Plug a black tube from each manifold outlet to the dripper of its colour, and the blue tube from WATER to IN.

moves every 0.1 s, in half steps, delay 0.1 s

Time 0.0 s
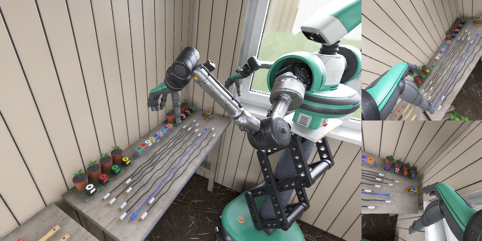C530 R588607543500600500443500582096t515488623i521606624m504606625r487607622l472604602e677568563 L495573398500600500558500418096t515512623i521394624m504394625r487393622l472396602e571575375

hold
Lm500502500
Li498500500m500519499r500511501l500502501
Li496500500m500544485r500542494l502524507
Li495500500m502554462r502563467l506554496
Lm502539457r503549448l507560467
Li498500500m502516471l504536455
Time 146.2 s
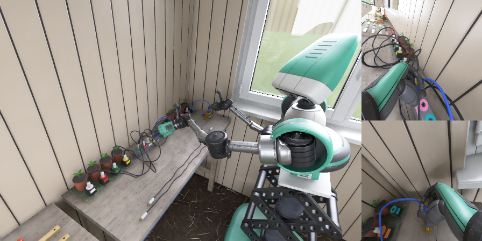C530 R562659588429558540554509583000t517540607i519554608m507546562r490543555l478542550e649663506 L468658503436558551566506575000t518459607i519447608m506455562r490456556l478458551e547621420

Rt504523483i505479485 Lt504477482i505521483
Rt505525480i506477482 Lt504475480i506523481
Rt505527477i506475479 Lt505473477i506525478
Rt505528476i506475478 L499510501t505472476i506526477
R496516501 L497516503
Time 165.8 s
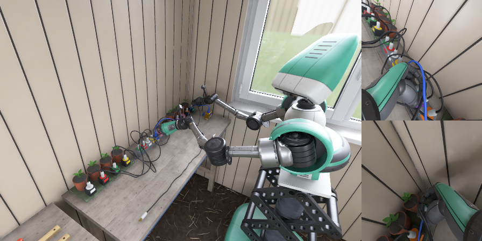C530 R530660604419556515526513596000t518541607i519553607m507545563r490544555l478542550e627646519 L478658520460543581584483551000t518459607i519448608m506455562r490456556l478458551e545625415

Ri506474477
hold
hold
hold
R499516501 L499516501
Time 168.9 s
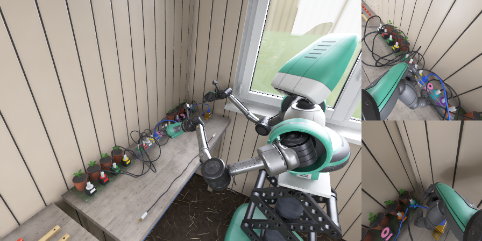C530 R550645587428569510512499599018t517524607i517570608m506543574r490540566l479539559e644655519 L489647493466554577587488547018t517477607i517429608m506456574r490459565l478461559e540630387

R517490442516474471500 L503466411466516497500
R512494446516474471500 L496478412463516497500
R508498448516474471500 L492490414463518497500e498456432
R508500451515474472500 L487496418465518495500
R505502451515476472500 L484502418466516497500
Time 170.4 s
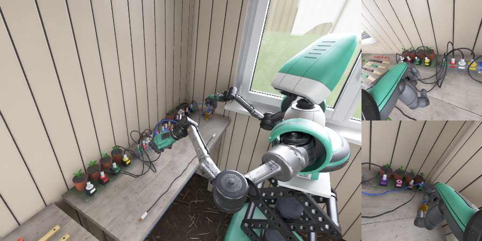C530 R557646556474596512453477585018t517524607i517570608m506543574r490540566l479539559e652651527 L483644440490596527599506515018t517476607i517430608m506456574r490460566l478461560e542610350

R500498500e490510484
Re479524464
Re471532450
Re468530447
Re475522457
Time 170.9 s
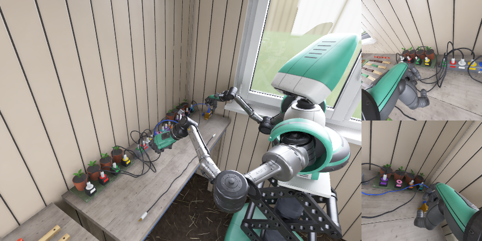C530 R557645556474596512453477585018t517524607i517570608m506543574r490540566l479539559e649655522 L483644440490596527599506515018t517476607i517430608m506456574r490460566l478461560e542610350

hold
hold
hold
R502502482507490490500 L493502470486506500500
R501506463513480479500 L486506439473514498500e510480476
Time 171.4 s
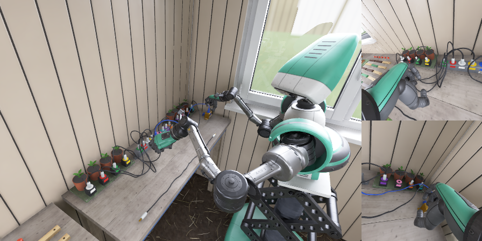C530 R557646556475596512453477585018t517524607i517570608m506543574r490540566l479539559e646658516 L483644440490596527599506515018t517476607i517430608m506456574r490460566l478461560e542610350

R501508452517476472500 L480506419465516498500e513476471
R501510449516476471500 L482506418465516498500
R502514451516476471500 L482510420463516497500
R501516452515476472500 L483512422466516497500
R502516453516476473500 L483514422466516497500
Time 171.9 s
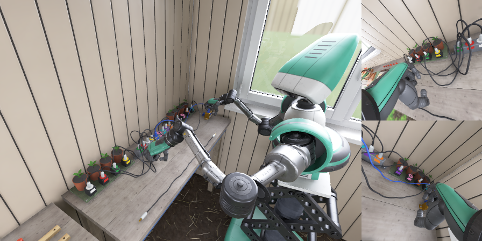C530 R558649543497597524429481568018t517524607i517570608m506543574r490540566l479539559e646656519 L478647417494600495600506497018t517476607i517430608m506456574r490460566l478461560e546605343

R504518452516476473500 L484518421465516498500
R505522451515476472500 L484522421465516498500
R507526449515476472500 L486528419465516498500
R507534449515474472500 L487538421466516497500
R508540448517474472500 L489546419466516497500
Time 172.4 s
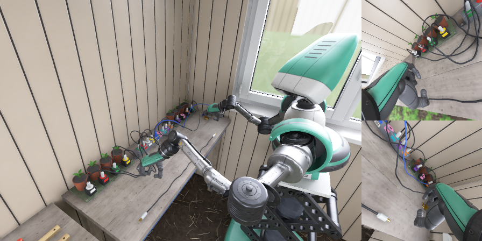C530 R559654533512592537414491551018t517524607i517570608m506543574r490540566l479539559e645655520 L474652398493595469599501483018t517476607i517430608m506456574r490460566l478461560e550604338

R509550446516476471500 L490552418465516498500
R511554445515476472500 L492556419465516498500
R509550452512480478500 L494552431470514498500
R509538463510484482500 L494540448479510498500
R506522480 L496522470489506500500
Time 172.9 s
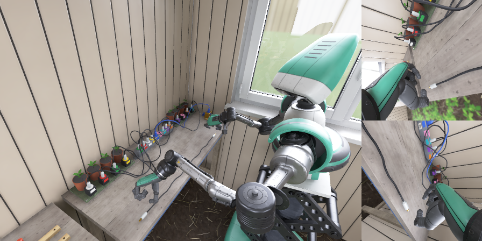C530 R562666520523582553405507531018t517524607i517570608m506543574r490540566l479539559e645656519 L472666377490582444595492471018t517476607i517430608m506456574r490460566l478461560e554604333

R503508494501496496500
hold
hold
R497518494t500503500i500497500 L506518503t500498500i500503500
R495538486t501505500i501495500 L508538506500502500500t501495500i501505500
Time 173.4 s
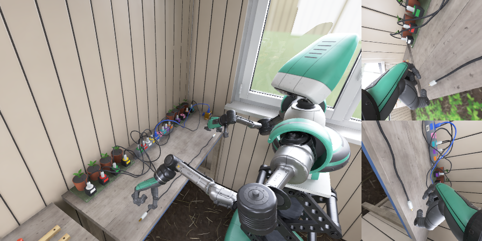C530 R563668519524581554405509529017t517524607i517570608m506543574r490540566l479539559e645656519 L471667375489581442595492470018t517476607i517430608m506456574r490460566l478461560e555604333

R493554481500498500500i501495500 L510556507i501505500
R493556484 L507556507500502500500
R497546491t499500499i500497499 L506546503t500498500
R499532496t500507497i501491496m500500498r500501498l500500498 L504530501t500501499i500503499
R500514500t500500499i500499500m500501500r500501500l500500501 Lt500495497i501508497m500500497r500500498l501499498
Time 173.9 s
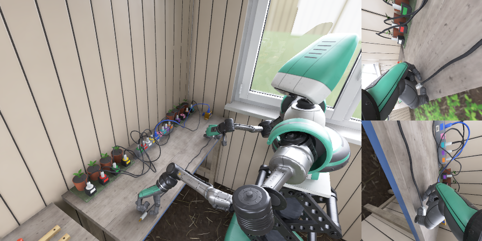C530 R561679516523581554405508529009t517529606i518563607m506543574r490540566l479539559e648658516 L473679376488581442595492468010t518471607i518436607m506456574r490460566l478461560e554607334

Rt500504498i500496499m500501499r500500499l500500499 L503510500t501489495i502512495r500500497
Rt501510496i502489496m500500497r500500498l500500498 Lt502483492i504517491m500500497r500500497l501500497
Rt502520490i504481490r500500497 Lt503477487i504521487m500500497r500500497l501500498
Rt503524486i505477486m500500497r500500497l501500497 Lt503479488i504519489m500500497r500500497l500500498
R504508499t503521487i504480488m500500497r500500497 L501506499m500500497r500500497l500500498
